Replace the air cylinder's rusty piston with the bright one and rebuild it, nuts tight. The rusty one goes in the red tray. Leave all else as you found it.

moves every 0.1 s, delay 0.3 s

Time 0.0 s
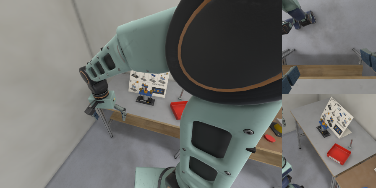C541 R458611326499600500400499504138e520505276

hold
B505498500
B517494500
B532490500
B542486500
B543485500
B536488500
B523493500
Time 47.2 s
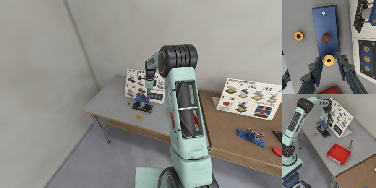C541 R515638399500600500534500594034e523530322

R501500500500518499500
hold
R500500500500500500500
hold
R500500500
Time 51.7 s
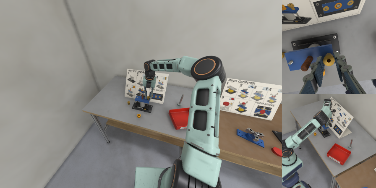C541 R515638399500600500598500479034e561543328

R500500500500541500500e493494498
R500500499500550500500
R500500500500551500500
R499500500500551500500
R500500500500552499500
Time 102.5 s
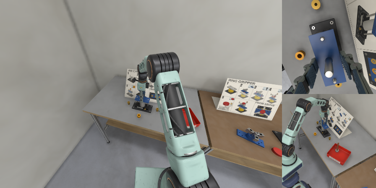C541 R503646403500600500530500595053e517537326

hold
hold
R500501500500500500514
R500501500500500500512
hold
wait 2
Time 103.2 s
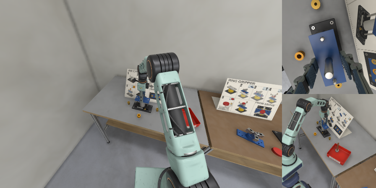C541 R503647403500600500530500595066e517537327

hold
R500491500
R500481500500498500500
R500469500500490500500
R500463500499479500500
R500463500499465500500e514490493
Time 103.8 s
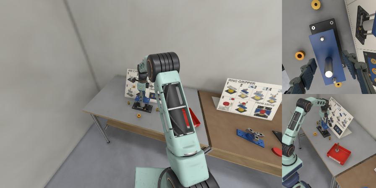C541 R503643403500600500529499596066e518535325

R502469500499455500500
R514478496499451500500
R527486492499451501500
R538493489499451501500
R542498488499451501500
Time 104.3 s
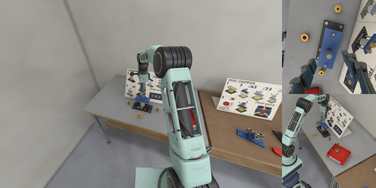C541 R507625402501600500453500588066e525529321

R542506487499450500500
R540513487499451500500
R535523489499451500500
R529532491499450500500
R521539493499450500500e527512508
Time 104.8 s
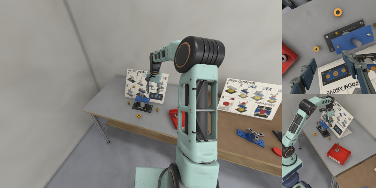C541 R527626396500600500403500524066e540524316

R513542496500452500500
R507544498500462501500
R502544499500472500500
R501537499500485500500
R500529499
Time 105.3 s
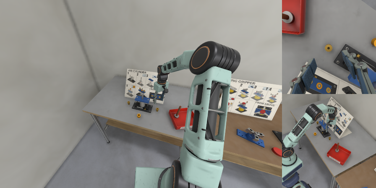C541 R537647393500600500420500440066e553531321

R500519500
R500511500
R500504500
hold
R500500500
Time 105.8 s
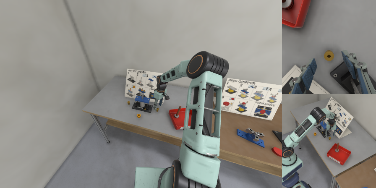C541 R538662392500600500429499430066e555538326

hold
R500501500500500500472
R500504499
R500508499
R500510500
R500511500
R500509500
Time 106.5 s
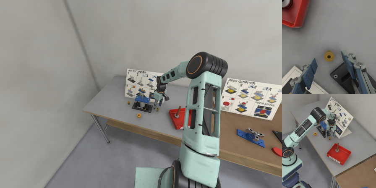C541 R537663392500600500428500430053e555539327

R499507500
hold
hold
hold
hold
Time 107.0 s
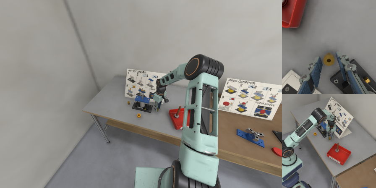C541 R537668392500600500428500430038e554541329

R500500500500500500483
hold
hold
hold
hold
hold
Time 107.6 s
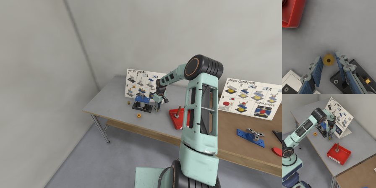C541 R537668392500600500428500430025e554541329

R500499500
R500493500
R500486500500498500500
R500477500500490500500
R500470500500480500500
R501464500500467500500
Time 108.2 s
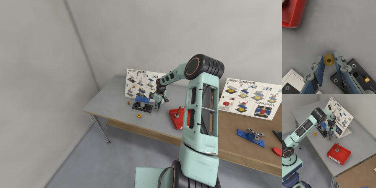C541 R537665392500600500429500429025e555539327

R501462500500458500500
R500461501499455500500
R498461501499453500500
R496463502499453501500
R495463502500454501500e512497492
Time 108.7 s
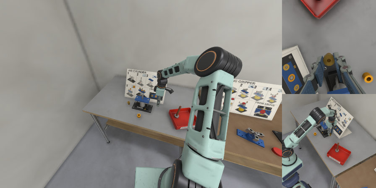C541 R537645392500600500486500401024e559532320

R491464503500454500500e509499495
R485466505500454500500
R476474508499453500500
R470482509499455500500
R467493510500464500500
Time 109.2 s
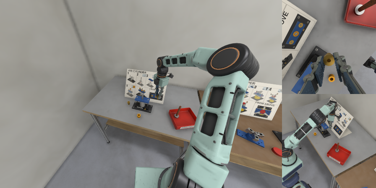C541 R533625394500600500569500427024e564530316

R467501510501474500500
R476508508500486500500
R485512504
R494511502
R499507500
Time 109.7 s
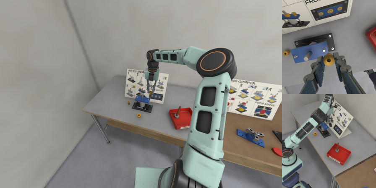C541 R517622399501600499598499479025e559536324

R500503500
hold
hold
R500506499
R500512499
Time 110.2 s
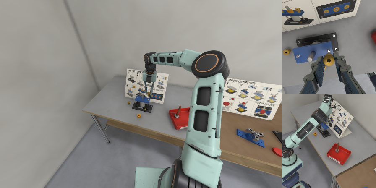C541 R515625399500600500598500479025e558538325

R500515500
R500515500
R500512500501500500500
R500509500
hold
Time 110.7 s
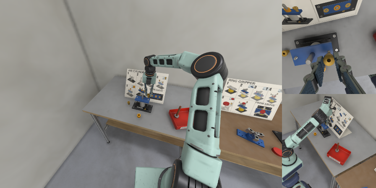C541 R515632399500600500598500478025e558539326

hold
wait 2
R500501500
R500502500
R500503499
R500504500
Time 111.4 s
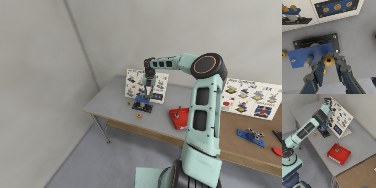C541 R515634399500600500598500478025e559540327

R500504500
R500504500
R500504500
R500504500
hold
